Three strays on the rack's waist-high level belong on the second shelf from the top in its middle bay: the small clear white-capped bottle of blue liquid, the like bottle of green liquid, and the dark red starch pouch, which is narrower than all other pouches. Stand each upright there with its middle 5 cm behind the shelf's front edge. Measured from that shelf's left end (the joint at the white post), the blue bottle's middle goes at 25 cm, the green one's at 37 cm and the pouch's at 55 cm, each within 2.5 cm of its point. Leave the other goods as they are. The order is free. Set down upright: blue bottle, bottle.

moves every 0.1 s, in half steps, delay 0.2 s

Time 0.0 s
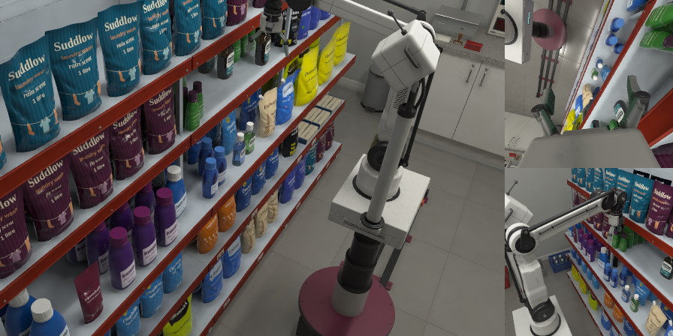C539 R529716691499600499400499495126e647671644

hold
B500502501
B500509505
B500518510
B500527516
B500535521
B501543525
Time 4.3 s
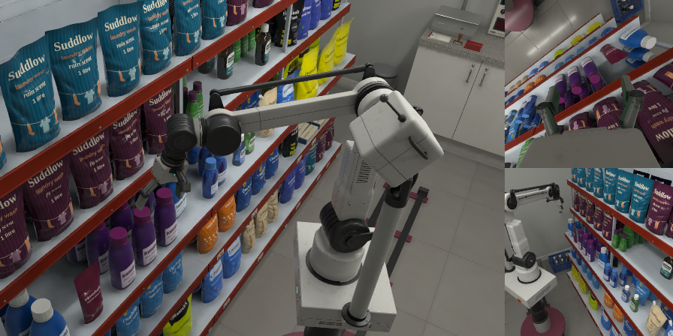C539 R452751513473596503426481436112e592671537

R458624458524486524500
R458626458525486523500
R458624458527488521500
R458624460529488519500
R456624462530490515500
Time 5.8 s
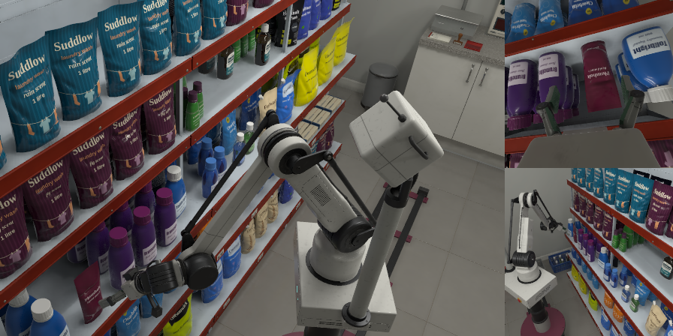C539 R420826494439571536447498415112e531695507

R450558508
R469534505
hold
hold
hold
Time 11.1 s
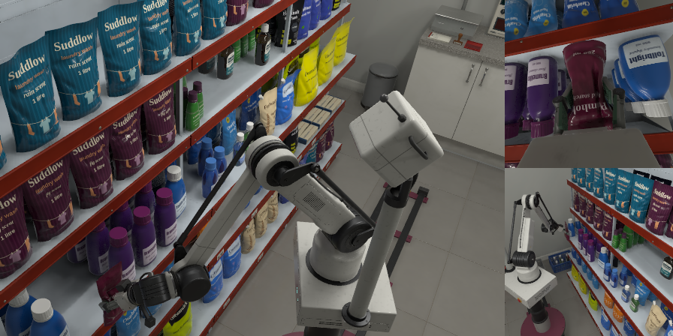C539 R416831491438569536450500413045e526700504

R553472594
R562468608
R567466617
R569466619502500502500
R568466621
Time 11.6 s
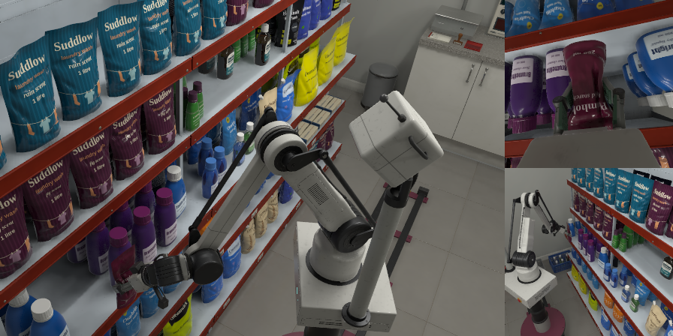C539 R425827507438570536450500413045e532694511

R571466620
R571466620
R569466619
R568468621502498500500
R568466621
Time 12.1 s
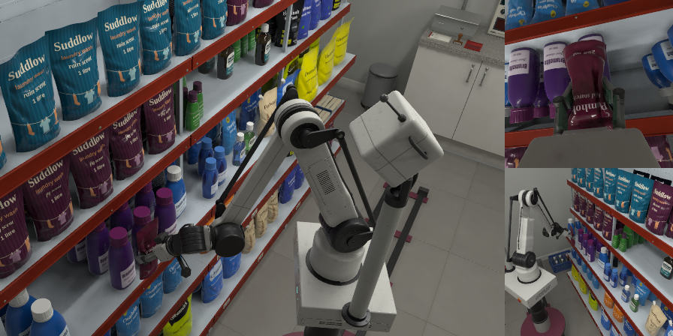C539 R439820532437569536450500413045e543684524

R568466621
R571466620502500502500
R571466620
R569466619
R568464621
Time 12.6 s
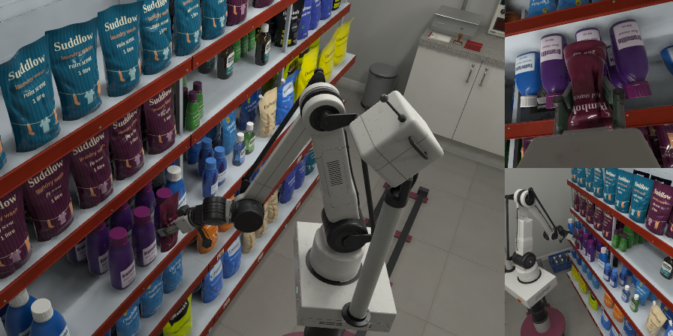C539 R453814556436568535452500412045e558677535

R568464621
R568464621
R569464619
R567464619502500502500
R566462621
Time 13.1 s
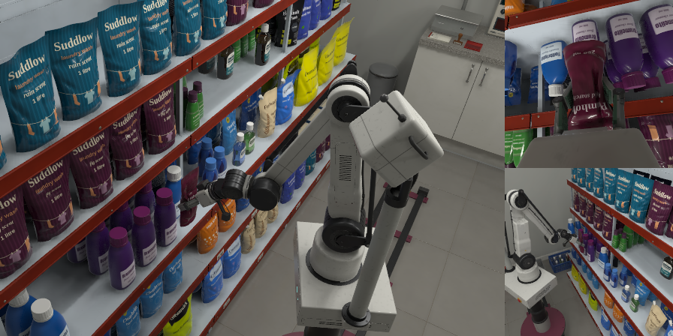C539 R467807581436568535452500412045e575673541

R566460621
R566460621
R566460621
R564460621
R564460621
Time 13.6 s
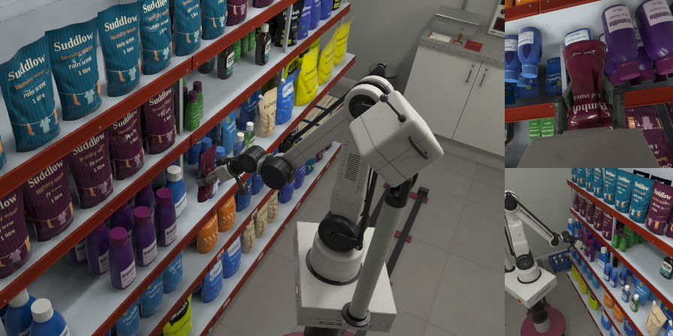C539 R480799606435568535452499412045e589671540

R564460621
R564460621
R564458621
R564458621500502498500
R564456621
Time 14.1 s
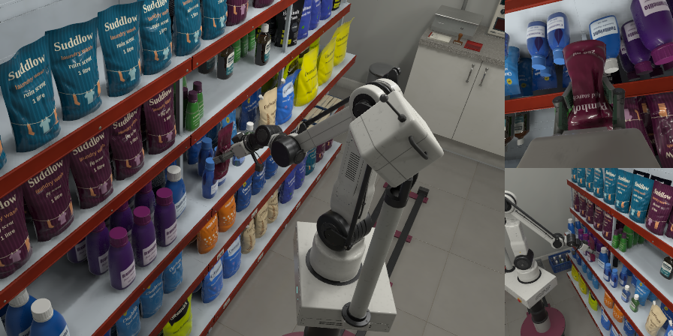C539 R493791630435567535452499412045e593671537

R562458620
R562456622
R562456620
R564456621
R564458621500500498500
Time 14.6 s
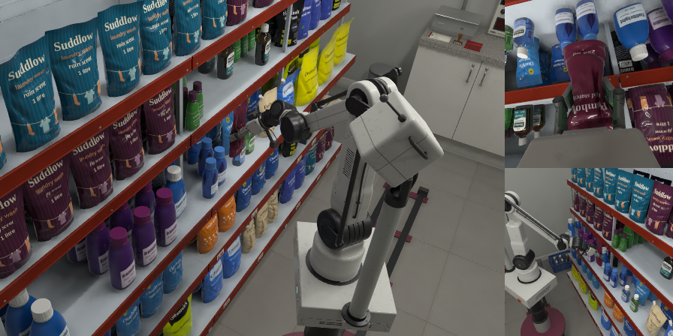C539 R506782655435568535452499412045e591671541

R564458621
R562458620
R562456620
R562456620
R562456620
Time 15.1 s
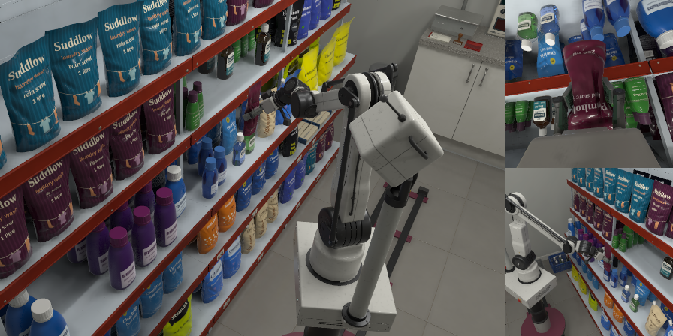C539 R518774680436569534452500412045e589672552

R562458620
R562458622500502498500
R558460624
R553464627
R547468630
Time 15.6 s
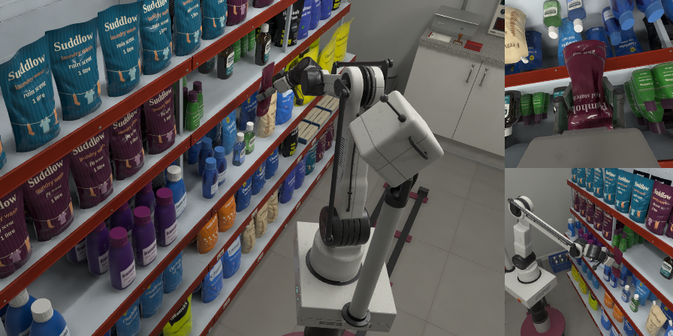C539 R531765705436569534452500412045e589675566

R540474635
R533478638
R525484638
R517488639
R509492636
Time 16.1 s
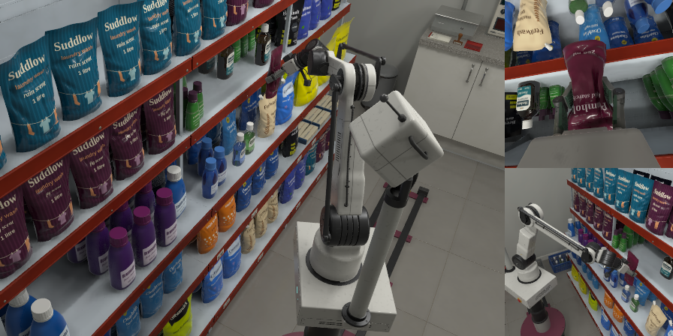C539 R539759732437570534452500412045e589683586

R502498630
R498500607
R496502581
R498500548
hold
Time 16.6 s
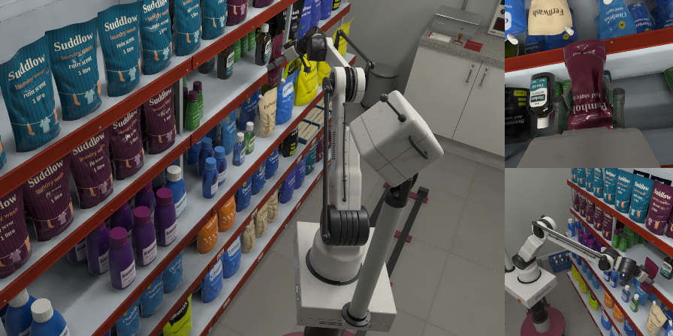C539 R541759756437570534452499412045e589698609

hold
hold
R498498500500500500500
hold
hold
R485500507
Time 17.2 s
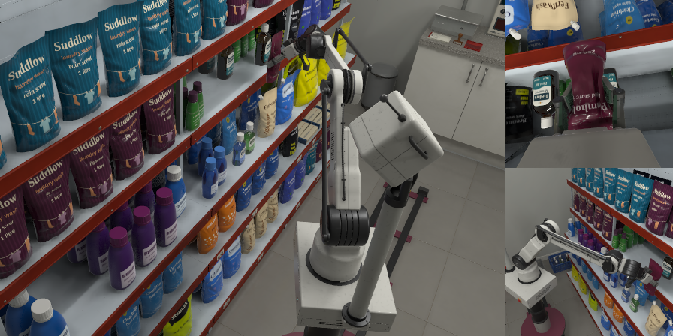C539 R540759762437569535452500412045e588702614

R466502519
R442504531
R426504538
R420504541
R416506542
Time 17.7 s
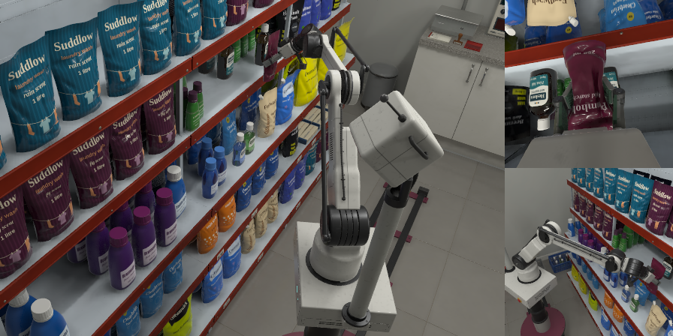C539 R536759765437570534452500412045e586705616

R420508541
R426512538
R444518529
R462526520
R480528511
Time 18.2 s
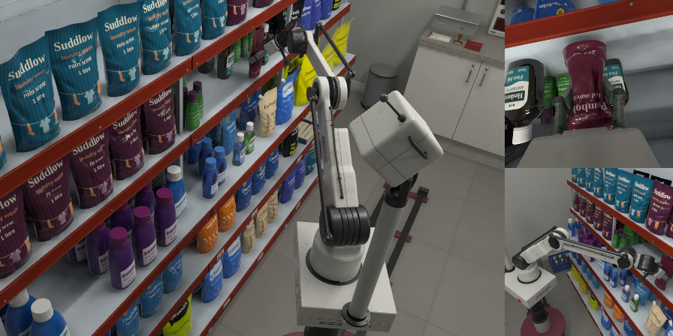C539 R520761773437570534452500412045e579716625

R491524505
R496516501
hold
hold
hold
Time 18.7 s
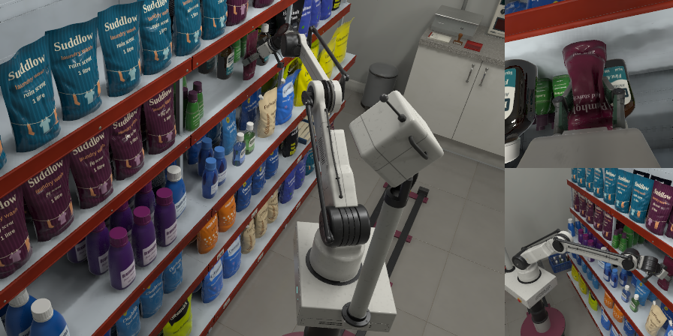C539 R514766776437569534452500412045e577721628

R500500500
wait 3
R500502500500500500540
R500502500500500500540
R500502500500500500540
R500502500500500500540
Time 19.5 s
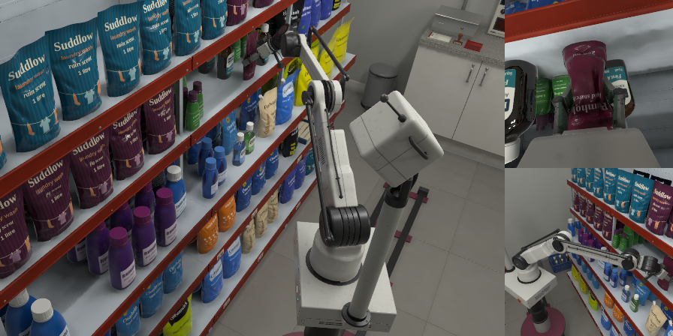C539 R514766776437569535452500412048e577721628

R500500500500500500540
hold
hold
hold
R502500500
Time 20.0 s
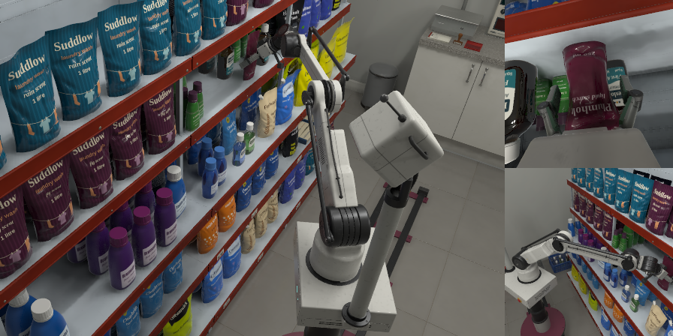C539 R514766776437569535452500412109e577721628

R515500493
R536500482
R567498465
R594494449
R612494438
